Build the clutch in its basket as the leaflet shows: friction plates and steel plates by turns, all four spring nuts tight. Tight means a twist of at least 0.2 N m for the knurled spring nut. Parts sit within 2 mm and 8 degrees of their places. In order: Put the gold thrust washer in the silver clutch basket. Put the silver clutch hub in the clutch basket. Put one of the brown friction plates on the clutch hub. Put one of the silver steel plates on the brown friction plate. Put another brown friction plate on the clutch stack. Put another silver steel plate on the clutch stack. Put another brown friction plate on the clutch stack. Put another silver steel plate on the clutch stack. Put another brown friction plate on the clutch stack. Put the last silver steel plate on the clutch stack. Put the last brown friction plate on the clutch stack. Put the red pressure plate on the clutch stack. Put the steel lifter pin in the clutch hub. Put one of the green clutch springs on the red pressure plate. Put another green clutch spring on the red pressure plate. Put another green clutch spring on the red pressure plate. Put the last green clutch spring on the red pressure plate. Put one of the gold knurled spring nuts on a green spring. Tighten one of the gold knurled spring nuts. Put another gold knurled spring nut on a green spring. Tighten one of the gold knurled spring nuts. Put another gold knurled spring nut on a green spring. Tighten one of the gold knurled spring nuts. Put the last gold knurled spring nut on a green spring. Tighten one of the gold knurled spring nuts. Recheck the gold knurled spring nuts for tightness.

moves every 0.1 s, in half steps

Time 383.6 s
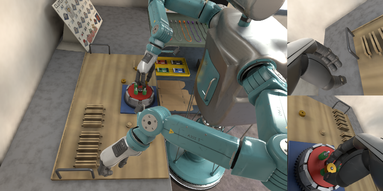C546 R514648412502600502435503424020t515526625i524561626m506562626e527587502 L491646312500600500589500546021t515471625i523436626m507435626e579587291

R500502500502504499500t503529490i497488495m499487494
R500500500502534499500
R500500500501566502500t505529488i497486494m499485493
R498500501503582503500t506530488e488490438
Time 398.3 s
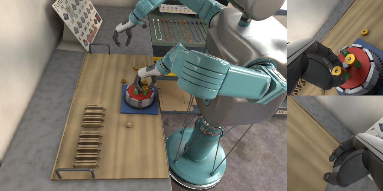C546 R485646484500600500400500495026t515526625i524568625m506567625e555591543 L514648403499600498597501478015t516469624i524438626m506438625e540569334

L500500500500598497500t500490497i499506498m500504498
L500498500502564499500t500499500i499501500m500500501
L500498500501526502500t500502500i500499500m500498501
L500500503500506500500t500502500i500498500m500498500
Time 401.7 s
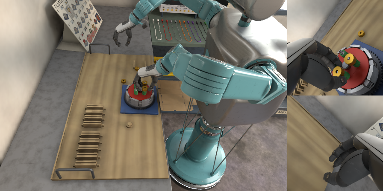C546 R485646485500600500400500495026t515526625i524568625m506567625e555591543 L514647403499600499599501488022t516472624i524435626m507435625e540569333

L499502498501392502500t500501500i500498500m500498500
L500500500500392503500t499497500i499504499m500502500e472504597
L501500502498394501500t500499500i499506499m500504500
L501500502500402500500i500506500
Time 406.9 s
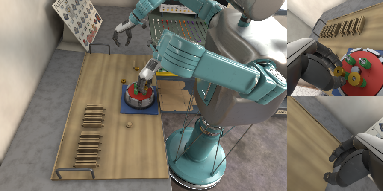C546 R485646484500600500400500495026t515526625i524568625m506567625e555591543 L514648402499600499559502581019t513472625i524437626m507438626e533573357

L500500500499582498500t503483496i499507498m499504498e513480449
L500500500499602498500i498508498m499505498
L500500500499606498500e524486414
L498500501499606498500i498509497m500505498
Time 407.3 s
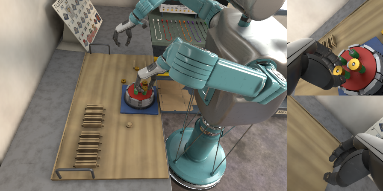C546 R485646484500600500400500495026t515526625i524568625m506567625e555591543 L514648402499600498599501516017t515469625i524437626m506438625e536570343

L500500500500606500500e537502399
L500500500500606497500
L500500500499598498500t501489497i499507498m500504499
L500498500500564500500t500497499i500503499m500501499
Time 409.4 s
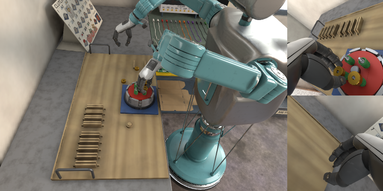C546 R485646485500600500400500495026t515526625i524568625m506567625e555590543 L514648403499600499559501581019t514471625i524438626m506437625e532574357

L502502499500538500500t501494498i499503499m500502499
L502500499499582498500t502488497i499505499m500503498
L500500500497602500500t501488497e518482429
L500500500499606498500t500488497i499507498m500504498
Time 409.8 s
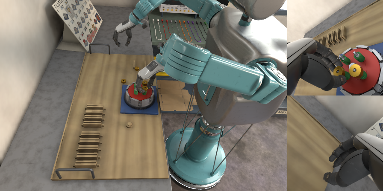C546 R485646484500600500400500495026t515526625i524568625m506567625e555590543 L514648403499600499589502545017t516470624i524438626m506438625e534571348

L500500500499606498500t500487496m500505498e530494404
L500500500499606498500i498507497
L502500499499606498500e542506402
L502500499500600497500t500490498i499506499m500504499
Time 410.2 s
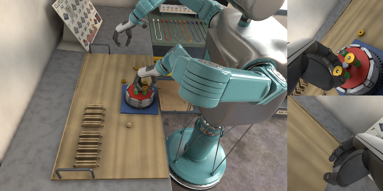C546 R485646484500600500400500495026t515526625i524568625m506567625e555591543 L514648403499600498595500469017t515470624i524437625m506438625e542571328

L500498500502566499500t500497500i500503500m500501500
L500498500503520500500t500501500i501500500m500499500
L500500500500462500500t500501500i500499500e486498524
L500502500500418500500t500502499i500498499m500498499
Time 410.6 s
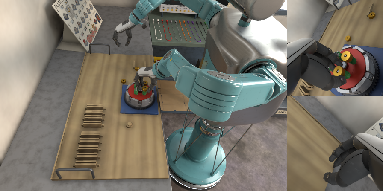C546 R485646484500600500400500495026t515526625i524568625m506567625e555591543 L515648402499600498588500453020t515471625i525436626m507436625e544572323

L498500501501398502500t500503500i500498500m500498500e459490587
L499500498501394502500i500498500m500498500
L499502498501392502500t500501500e465500600
L500502500501392502500t500497500i499504500m500502500
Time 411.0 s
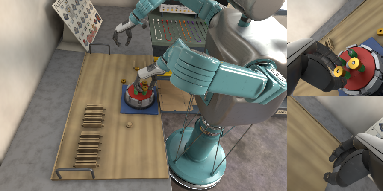C546 R485646484500600500400500495026t515526625i524568625m506567625e555591543 L514648402499600499596501527025t515474624i525434626m507434625e536571342

L501500502498394501500t500494500i499506500m500505500e479508589
L500500500498400501500i499507499
L500500500500436500500t501500500i500501499m500505500
L500502500500482500500t502496499i499504499m500501500
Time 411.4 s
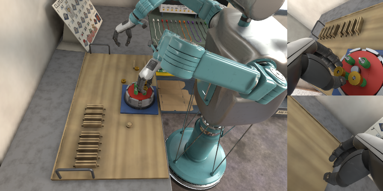C546 R484646485500600500400500495026t515526625i524568625m506567625e555591543 L514648402499600499559502581019t514472625i524438626m507438626e532574356

L500500500500538500500t502490498i499506499m499502499
L500500500499582498500t502485496i499508498m499504498e513480449
L500500500499602498500t502485496m500505498
L500500500499606498500t501485496i498510497m500506498
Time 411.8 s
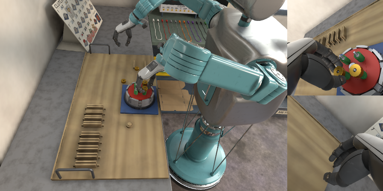C546 R485646484500600500400500495026t515526625i524568625m506567625e555591543 L514648402499600499585502553017t515470625i524438626m506438625e534572347

L500500500499606498500e529500405
L500500500499606498500e538498400
L503500500499606498500
L502500499502598499500t500489497i499507498m500504498
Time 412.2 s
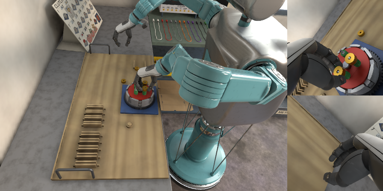C546 R485646484500600500400500495026t515526625i524568625m506567625e555591543 L514648403499600498595500468017t515470625i524438626m506439625e542572327

L500500500502564499500t500496499i500503499m500501499e526506453
L500500500502526499500t500501500i500499500m500499500
Lt500502500m500499500
Lt500502500i499498500m500498500
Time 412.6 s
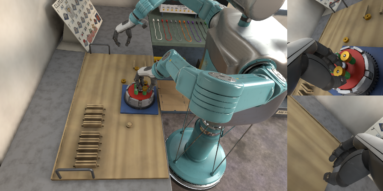C546 R485646484500600500400500495026t515526625i524568625m506567625e555591543 L514648403498600499581500442020t515472625i524436626m506437625e545573321

Lt500502500i500498500m500498500
L500500500500500500500t500503500i500496500m500496500
Lt500502500m500497500
L500500500500492500500t500501500
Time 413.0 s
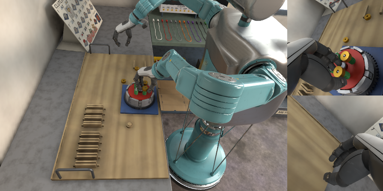C546 R485646484500600500400500495026t515526625i524568625m506567625e555591543 L514648403499600499582500442027t515474625i524432626m506433625e545573321

L500500500500456500500t500499500i500500499
L500500500500418500500e466494560
L500500500501398502500
L499502498501394502500e461494601
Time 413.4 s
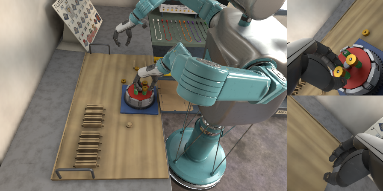C546 R485646485500600500400500495026t515526625i524568625m506567625e555590543 L515647403499600499599501488025t515474625i524433625m506434625e539572331

L499504498501394502500
L498500501498392501500t500496500i500503500m500503500e471506601
L501500502498392501500t500494500i500505500m500505500
L501500502500400503500t500499500m500505500e486512575
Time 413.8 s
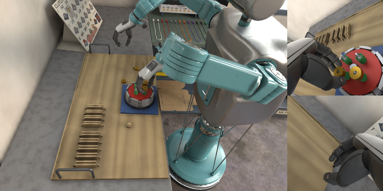C546 R485646484500600500400500495026t515526625i524568625m506567625e555591543 L515648403499600499572502569020t514472625i524436625m506437625e533574351

L500500500500436500500i500505500m500505500
L500500500500480500500i499500500m500505500
L500500500499536498500t501492498i499501499m500502499
L500500500499582498500t502486497i499503499m500503498
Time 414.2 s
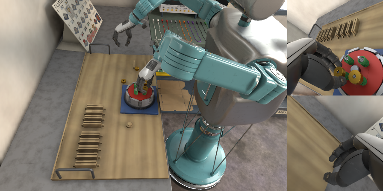C546 R485646484500600500400500495026t515526625i524568625m506567625e555591543 L514648403499600499573501568019t515472625i523437625m506439626e533574355

L500500500499602498500t501484496i499505498m500504497e517486425
L500500500500606500500t501485496i499506498m500505497
L500500500499606498500t500486496i499507498m500506497e530494404
L500500500499606498500
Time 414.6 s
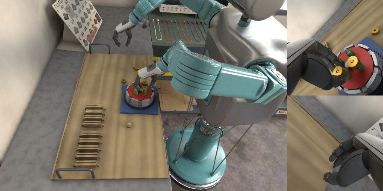C546 R485646484500600500400500495026t515526625i524568625m506567625e555591543 L514648403499600498600501497017t515470624i524437625m506438625e537572337

L500500500499606498500e542508402
L500498500502600499500t500490497i499505499m500505498
L500498500502564499500t500497499i500502499m500501499
L500498500500520500500t500501500i500499500m500499500e510494487
